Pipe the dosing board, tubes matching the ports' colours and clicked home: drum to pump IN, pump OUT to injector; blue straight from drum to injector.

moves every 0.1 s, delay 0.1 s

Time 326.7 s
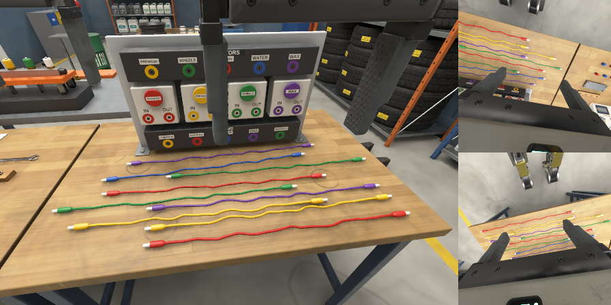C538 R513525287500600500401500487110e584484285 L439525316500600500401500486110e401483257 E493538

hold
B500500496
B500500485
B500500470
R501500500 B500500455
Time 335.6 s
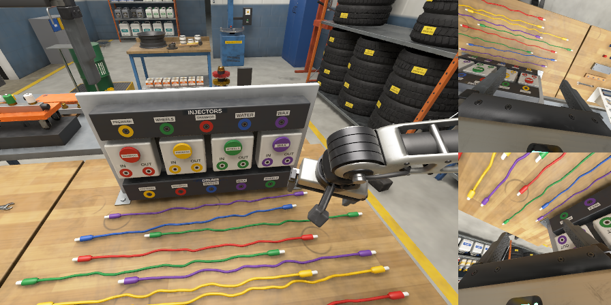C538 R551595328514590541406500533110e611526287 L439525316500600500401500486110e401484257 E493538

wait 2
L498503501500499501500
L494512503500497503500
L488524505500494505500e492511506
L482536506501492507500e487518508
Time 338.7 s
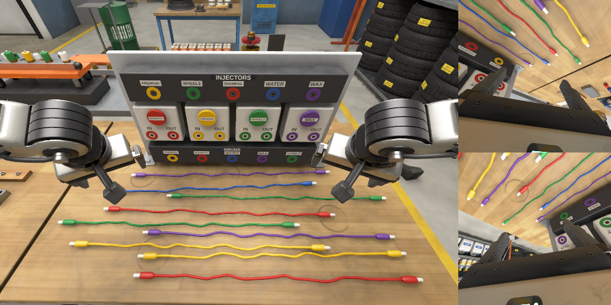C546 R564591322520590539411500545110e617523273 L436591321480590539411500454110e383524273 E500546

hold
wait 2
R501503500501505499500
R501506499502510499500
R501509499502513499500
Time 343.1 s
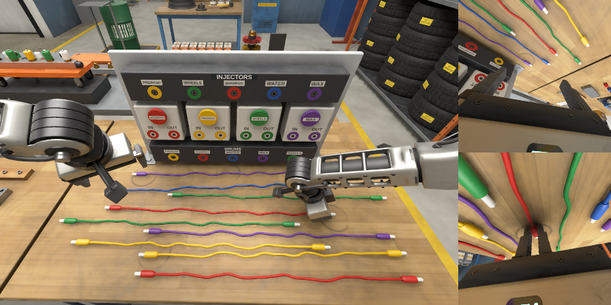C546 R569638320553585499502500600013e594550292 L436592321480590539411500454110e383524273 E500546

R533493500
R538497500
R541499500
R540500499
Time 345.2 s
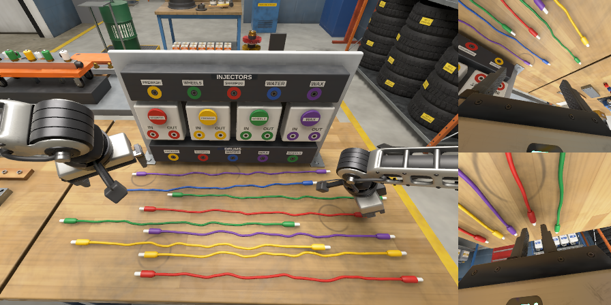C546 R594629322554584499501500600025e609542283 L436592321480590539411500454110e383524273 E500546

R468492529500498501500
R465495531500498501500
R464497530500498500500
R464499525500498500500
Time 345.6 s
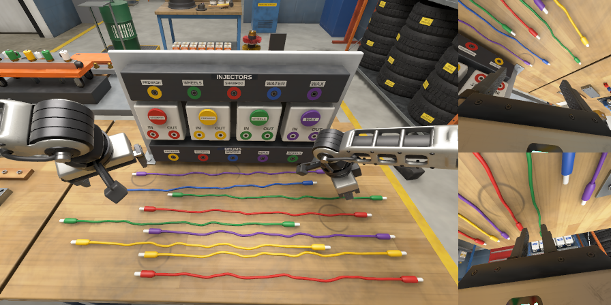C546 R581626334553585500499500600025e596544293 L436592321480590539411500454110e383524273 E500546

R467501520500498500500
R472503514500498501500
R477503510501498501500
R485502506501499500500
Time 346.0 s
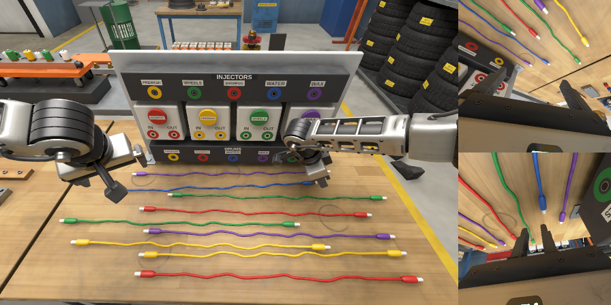C546 R569626341553585501496501600025e587546298 L436592321480590539411500454110e383524273 E500546

R492501503
R497500501
hold
R500500500
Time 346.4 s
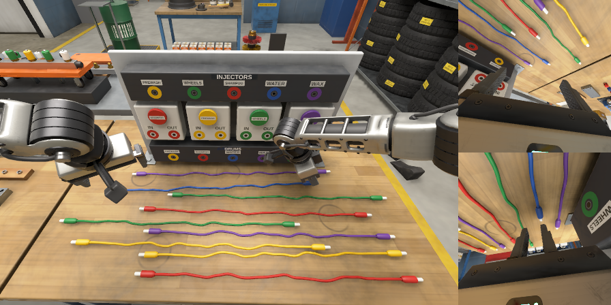C546 R564626343553585502496500600025e583547299 L436592321480590539411500454110e383524273 E500546

hold
R500502501
R500509506500499500500
R501517510
R501520510
R500519507
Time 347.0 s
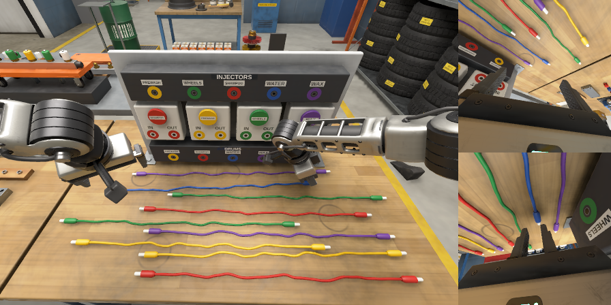C546 R564631346553585503495500600025e579550300 L436592321480590539411500454110e383524273 E500546

R500517503
R500514501
R500508500
hold
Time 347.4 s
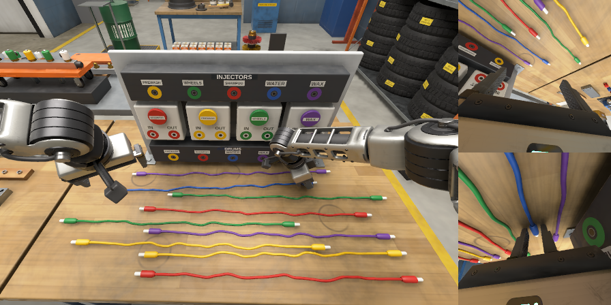C546 R564638347553585503495500600025e576554300 L436592321480590539411500454110e383524273 E500546

hold
R500502500500500500475
hold
hold
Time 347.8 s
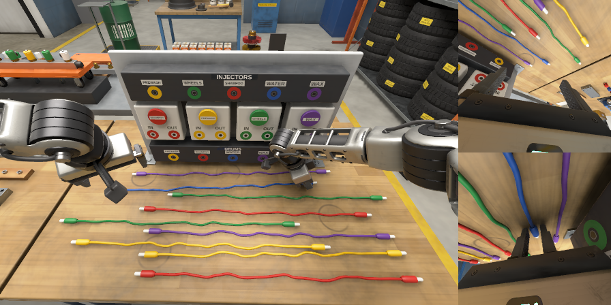C546 R564638347553585503495500600013e576554300 L436592321480590539411500454110e383524273 E500546

hold
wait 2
R511497500
R524493500
R536493500
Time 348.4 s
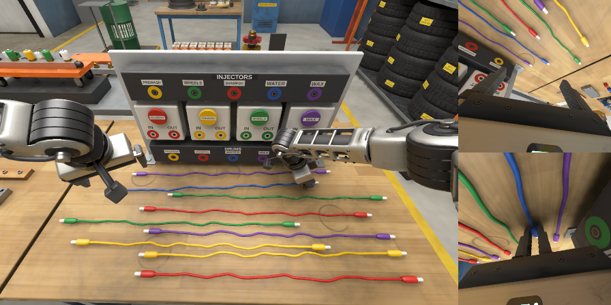C546 R569636347553585503495500600013e580552299 L436592321480590539411500454110e383524273 E500546

R541497499
R544500499
R544500499
R536503499
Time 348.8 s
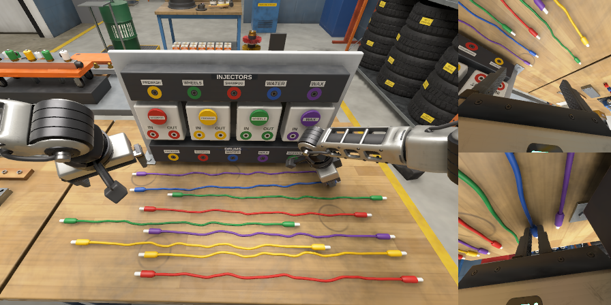C546 R587636347553585503495500600013e591550295 L436592321480590539411500454110e383524273 E500546

R526506499500500500512
R514505500
hold
R500500500
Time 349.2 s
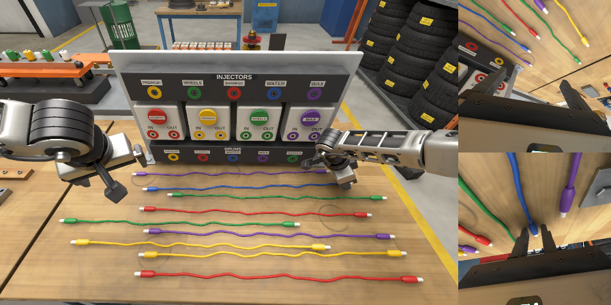C546 R594637347553585503495500600025e594550293 L436592321480590539411500454110e383524273 E500546

R499499499
R500492500
R500485500
R500483500e506487499
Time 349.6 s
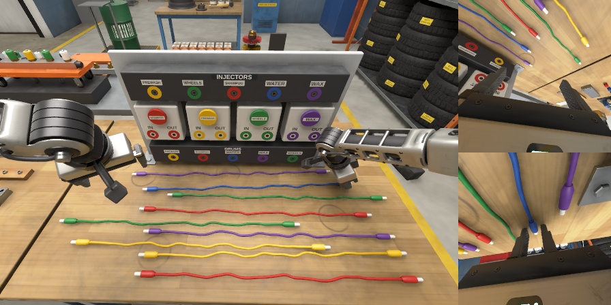C546 R594634347553585503495500600025e595548292 L436592321480590539411500454110e383524273 E500546

R500485500e505488499
R500491500e503493499
hold
hold
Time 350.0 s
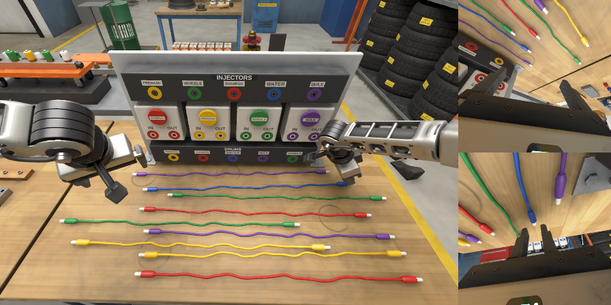C546 R594630347553585503495500600025e596546292 L436592321480590539411500454110e383524273 E500546

R497494499500495499500 L497509511502496501500
R493489497500491498500 L495517521503492502500
R493489497499487498500 L495519523503491502500
R495493498499485498500 L495517521504492502500
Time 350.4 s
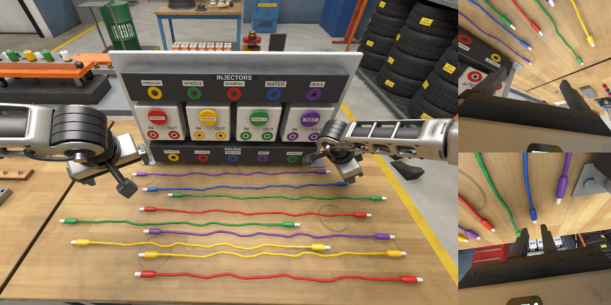C546 R592627346554584509483501599025e599543291 L435598328474588540416500446110e387526278 E500546

R496495500499484498500 L495517520504492502500
R495497501499483498505 L494517520504492502476
R494498504500482498500 L493518520503491502500
R493499507502482498509 L492520520503491503460
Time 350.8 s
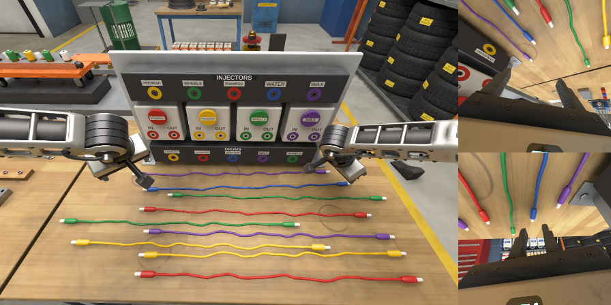C546 R590626346553583520462502592030e601541290 L433604336468585541422500438086e390529282 E500546

R489500511502482498500 L492522522502491504460
R486501514502482498500 L491525523502490504482
R482502516502484499500 L491528526503489503500
R480503516502486499500 L492530527504488502500
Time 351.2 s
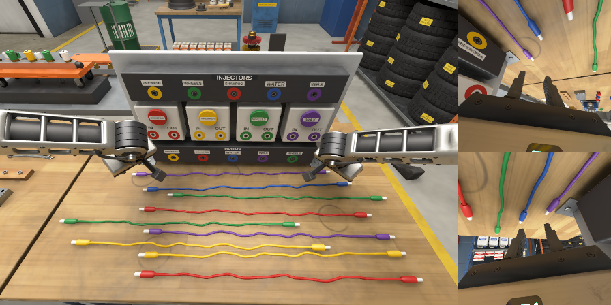C546 R584626352547580537437501578039e601540290 L428616347456582537434498425038e400537290 E500546

R482503513502490499500 L494527522504489502500
R487502509501493499500 L495523516503492502500
R492500505501496500500 L497515510502495501500
R496500503501498500500 L499508505
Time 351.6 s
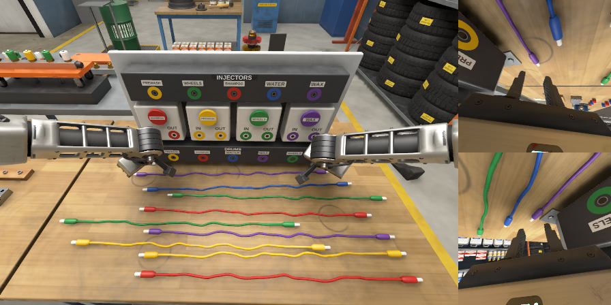C546 R578627356543579544428500570039e598541292 L426626354449579534444500417038e408544295 E500546

R498500501 L500503502
R499500500500499500500 L500501500500500501500
R500500500
L500500500500500500500
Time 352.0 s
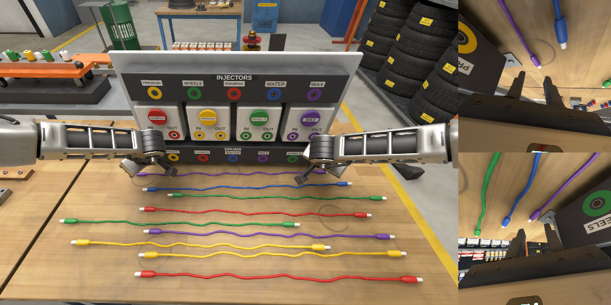C546 R578627356542579545427500569039e598541292 L426627355449579534444500417038e409545295 E500546

hold
hold
R501509505
R501518509
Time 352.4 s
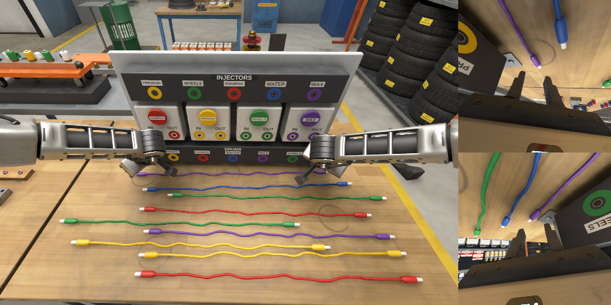C546 R578628357543579545427500569039e597542293 L426627355449579534444500417038e409545295 E500546

R500521508
R500519505
R500516502500500501500
R500513501
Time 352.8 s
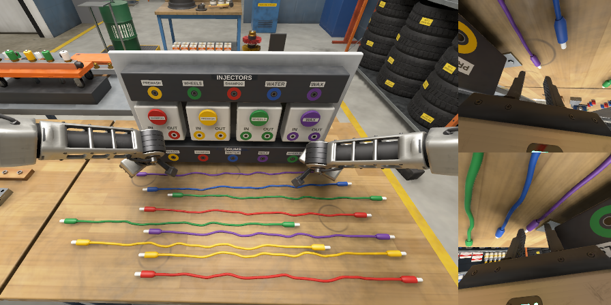C546 R578636360542579545428500569039e593547294 L426627355449579534444500417038e409545295 E500546

R500508500
hold
hold
R500501500500500500461
hold
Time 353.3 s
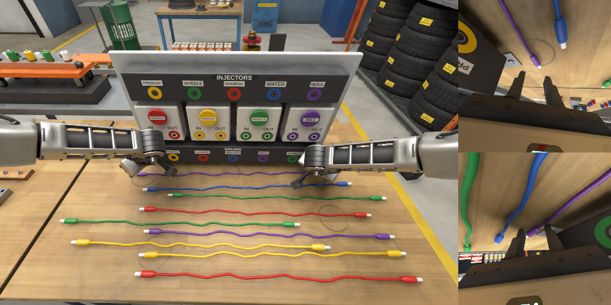C546 R578638360542579545427500569038e593549294 L426627355449579534444500417038e409545295 E500546

hold
hold
hold
hold
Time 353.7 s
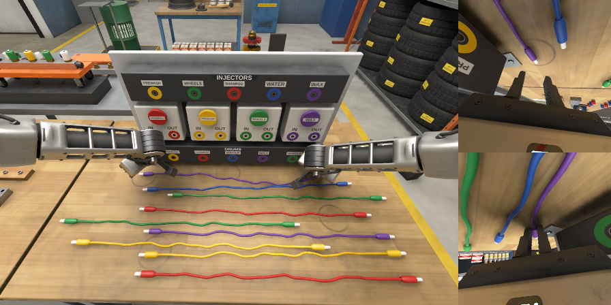C546 R578637360542579545428500569013e593549294 L426627355449579534444500417038e409545295 E500546

R500502490
R500501480
R500500474
R500499475e510494495
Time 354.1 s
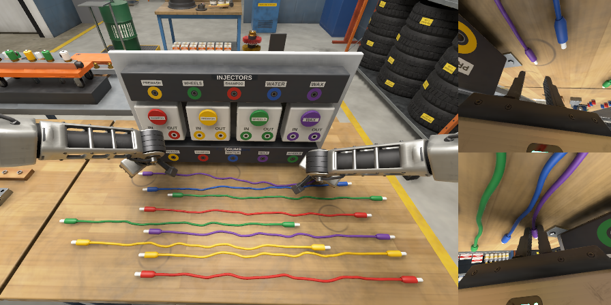C546 R578637353542579545427499569013e596548292 L426627355449579534444500417038e409545295 E500546

R500499477
R500498480499500500513
R500499487
hold
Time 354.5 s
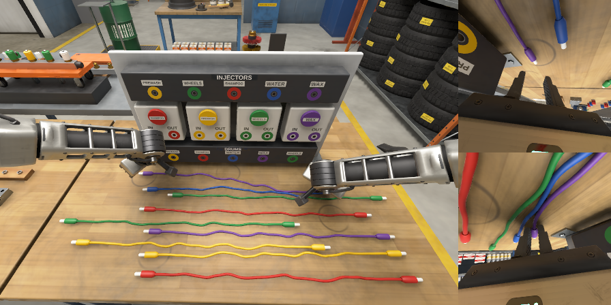C546 R578637345542579544427500569026e600546290 L426626355449579534444500417038e409545295 E500546

hold
R499499500
R499492500
R500484500
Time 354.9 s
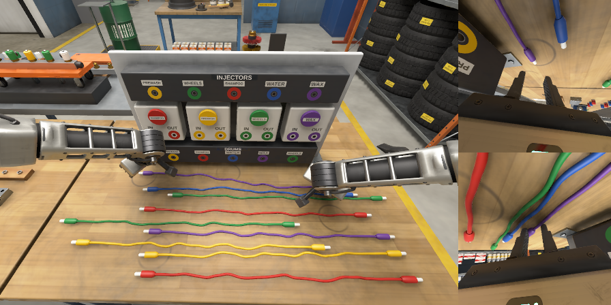C546 R578636345542579544427500569026e600545290 L426627355449579534444500417038e409545295 E500546

R501481500
R500484500
R500490501
R500496500
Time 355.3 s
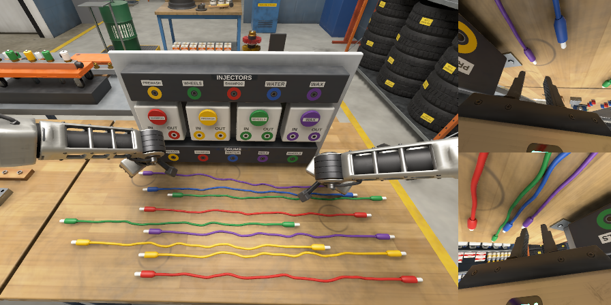C546 R578629345542579544427500569026e602541289 L426627355449579534444500417038e409545295 E500546

hold
R500499500
hold
hold
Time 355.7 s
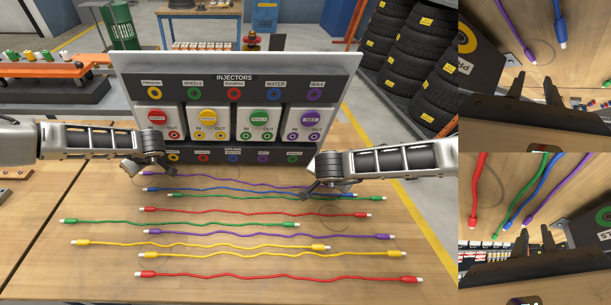C546 R578629345542579544427500569026e603541289 L426627355449579534444500417038e409545295 E500546

R502500500500506500500
R503500500500511500500
R504499500500515500500
R505498500500518500500
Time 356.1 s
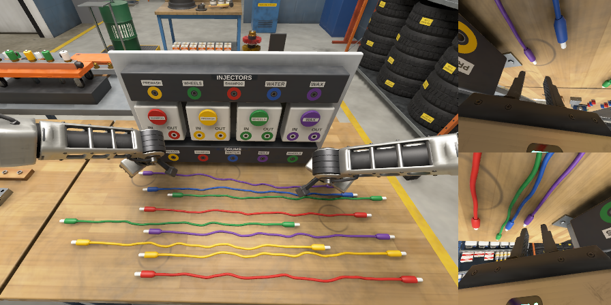C546 R579628345548579538437500578026e600542290 L426627355449579534444500417038e409545295 E500546

R505499500500519499500
R504499500500519499500
R505499500500519500500
R505498500501519500500
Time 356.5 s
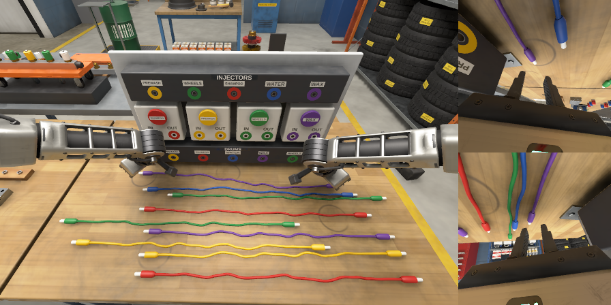C546 R581628345556579525459500591026e597544293 L426627355449579534444500417038e409545295 E500546

R504499499500519500500
R503499500500518500500
R503499500500515500500
R503499500500511500500
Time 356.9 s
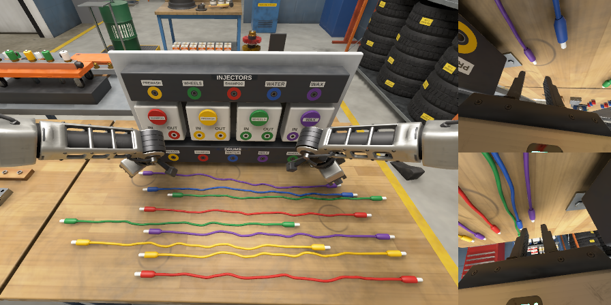C546 R582627345561579509485500599026e592546295 L426627355449579534444500417038e409545295 E500546

R501499500500506500500
hold
hold
hold
R501510499500501500500
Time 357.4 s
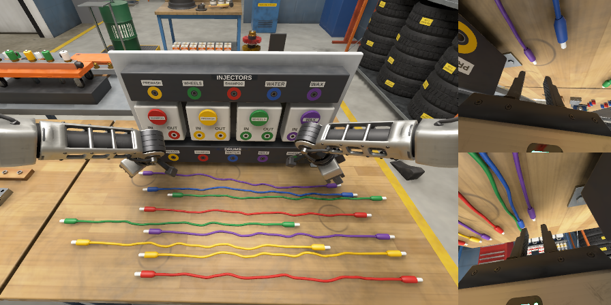C546 R583627345561579505493500600026e590547296 L426627355449579534444500417038e409545295 E500546

R501518499
R500521500
R500518500
R500515500500500500500
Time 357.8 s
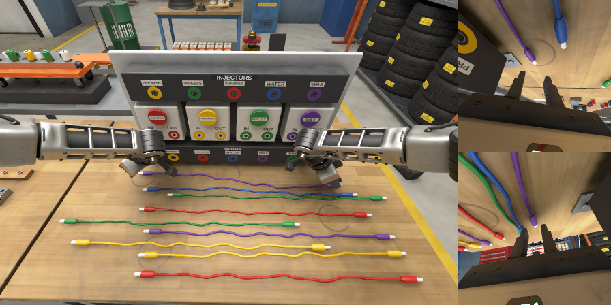C546 R583633345561579504494500600026e588550296 L426627355449579534444500417038e409545295 E500546

R500512500
R499507501
R500503500
R500502500500500500500
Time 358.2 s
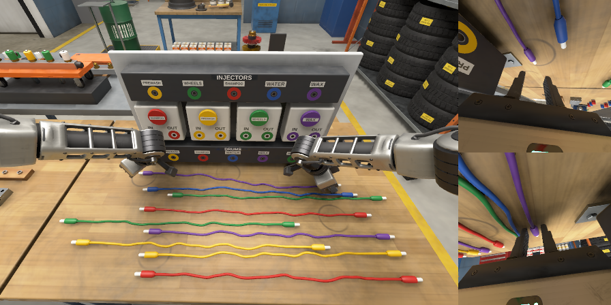C546 R583638345562579504494500600026e586553296 L426626355449579534444500417038e409545295 E500546

R500502500500500500474
hold
hold
hold
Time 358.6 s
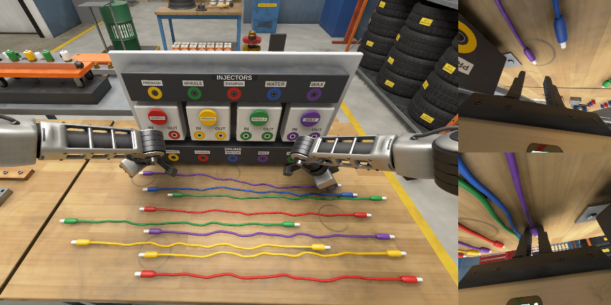C546 R583638345562578504494500600013e586554296 L426627355449579534444500417038e409545295 E500546

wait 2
R496500493
R493497487
R492495485
R493494488
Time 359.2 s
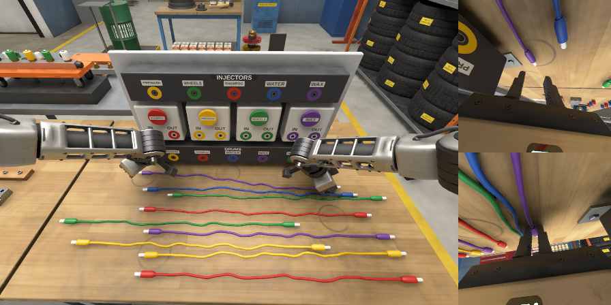C546 R581637341562579504494500600013e588552295 L426627355449579534444500417038e409545295 E500546

R495497492
R498498496
R499499499
hold
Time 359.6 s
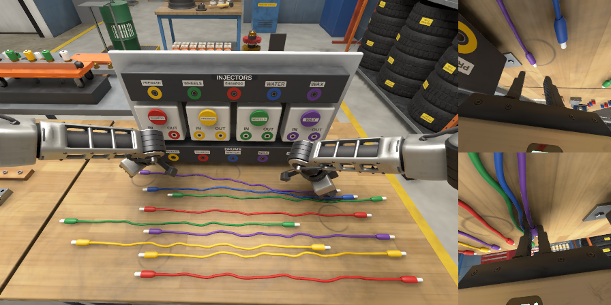C546 R579636338562579504494500600013e589552295 L426626355449579534444500417038e409545295 E500546

hold
hold
hold
L503509505500503500500
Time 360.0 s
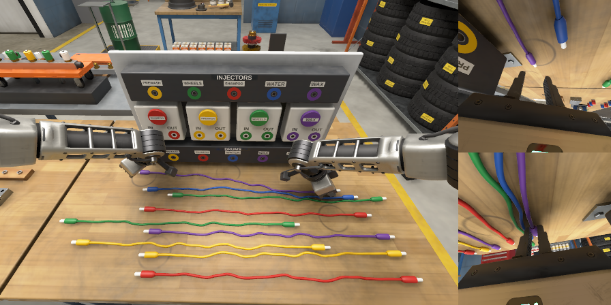C546 R579636338562579504494500600013e589552295 L426626355449579534444500417038e409545295 E500546

L505518510500505500500
L505521509500505500500
L503519506500503500500
L501516502
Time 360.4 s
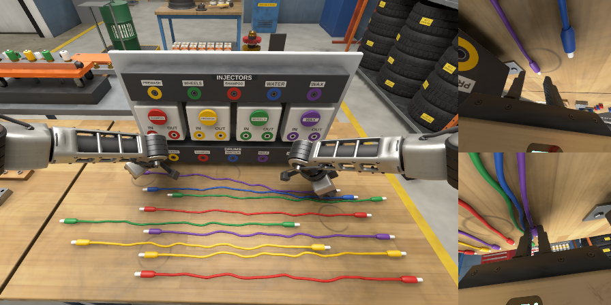C546 R579636338562579504494500600013e589552295 L427633358451579537440500420038e413549296 E500546

L501514500500501500500
L500508500
hold
hold
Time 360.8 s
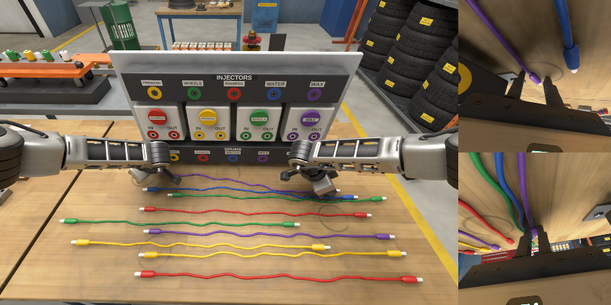C546 R579636338562579504494500600013e589552295 L428638358451579538439500421038e414551296 E500546

L500501500500500500462
hold
hold
hold
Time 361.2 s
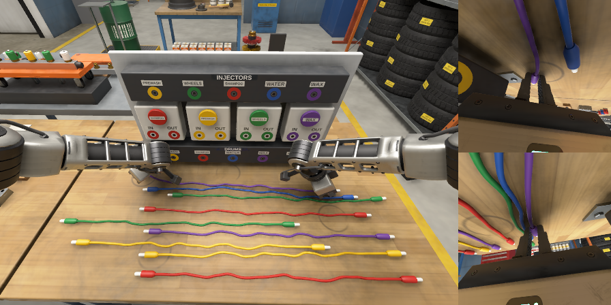C546 R579636338562579504494500600013e589552295 L428638358451578538439500421013e414551296 E500546

hold
hold
hold
R500490500500499500500 L501488494
R498479501500497500500 L503474487
